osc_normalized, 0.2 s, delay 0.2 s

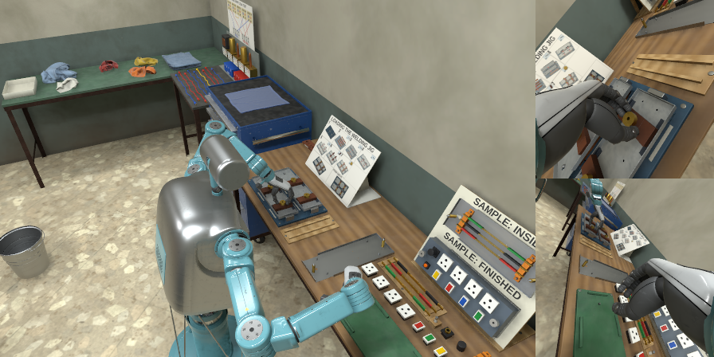R 391 -437 192, 15 21 -97, 55 79 26, 22, tips 15 29 124, 22 65 125, 4 65 125. L 450 202 64, -1 0 -100, -95 32 1, 31, tips 16 -24 124, 23 -70 126, 6 -70 125. Base. Camera -128 -1109 1198, 30 76 -57, 92 -39 -4

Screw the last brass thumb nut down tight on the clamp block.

[0.000, 0.000, 0.000, 0.000, 0.000, 0.000, 0.54, 0.000, 0.000, 0.000, 0.000, 0.000, 0.000, 0.000, 0.000, 0.000, -0.001, 0.003, -0.001, 0.000, -0.008, 0.505, 0.36, 0.000, 0.000, 0.000, 0.000, 0.000, 0.000, 0.000, 0.000, 0.000, 0.000, 0.000, 0.000]
